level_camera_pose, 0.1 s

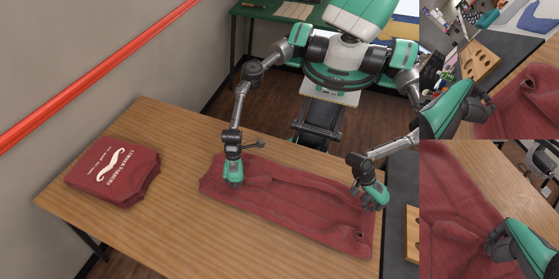R 96 907 603, 14 94 32, -7 33 -94, 0, tips 15 45 122, 17 59 126, 4 56 125, -13 52 122, -27 53 109. L 552 896 461, 1 100 2, -84 0 54, 0, tips 18 -43 123, 17 -53 124, 7 -45 63, -10 -43 56, -22 -42 51. Base. Camera 1746, -2 74 67, 100 3 0
R524727401514594532493533406000t500500500i500500500m500500500r500500500l500500500 L638724365501600502416500554000t500500500i500500500m500500500r500500500l500500500 B500500500

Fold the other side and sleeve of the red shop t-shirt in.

R524727400t504527485i503480491m501491496 L638725364502600505415499552000t501470484i506528483l501501501
